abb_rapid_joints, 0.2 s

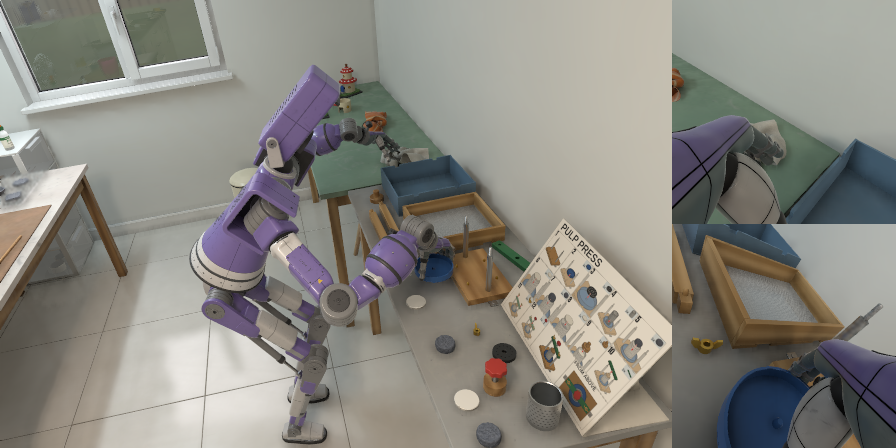R joints 77 43 -41 106 67 -75 -8, 535 -131 60, 0 0 -100, 62 78 0, 96, tips 16 -17 121, 21 109 122, 4 107 125, -13 103 122. L joints -5 60 49 120 43 -66 92, 455 519 142, 60 -22 -77, -34 -94 0, 96, tips 15 12 123, 21 -106 124, 4 -106 125, -13 -107 122. Torso joints 353. Base. Camera 396 -1320 998, -10 84 -54, 99 4 -12
T_ROB_R: MoveAbsJ [77.3,43.1,-40.8,106.0,67.3,-74.6,-7.5], vmax, fine, tool0;
T_ROB_R: g_MoveTo 96.0;
T_ROB_R: Set_thumb [16.1,-16.6,120.5];
T_ROB_R: Set_index [20.8,109.1,122.2];
T_ROB_R: Set_middle [3.5,107.4,125.0];
T_ROB_R: Set_ring [-12.7,102.6,121.5];
T_ROB_L: MoveAbsJ [-4.9,60.4,49.3,120.3,42.5,-66.1,92.4], vmax, fine, tool0;
T_ROB_L: g_MoveTo 96.0;
T_ROB_L: Set_thumb [15.1,12.0,123.1];
T_ROB_L: Set_index [21.1,-105.7,124.2];
T_ROB_L: Set_middle [4.0,-106.2,125.3];
T_ROB_L: Set_ring [-12.5,-106.9,121.6];
Set_torso [353.4];
Set_base [0.0,0.0,0.0];

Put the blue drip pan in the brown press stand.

T_ROB_R: MoveAbsJ [82.8,39.6,-40.7,99.2,62.5,-76.9,-0.5], vmax, fine, tool0;
T_ROB_R: g_MoveTo 95.4;
T_ROB_R: Set_thumb [13.2,-0.4,123.6];
T_ROB_R: Set_index [20.3,93.9,126.2];
T_ROB_R: Set_middle [3.8,96.7,126.0];
T_ROB_R: Set_ring [-11.8,97.8,122.5];
T_ROB_L: MoveAbsJ [-4.9,60.3,49.4,120.5,42.5,-66.1,92.3], vmax, fine, tool0;
T_ROB_L: Set_index [21.1,-105.6,124.2];
T_ROB_L: Set_middle [3.9,-106.2,125.3];
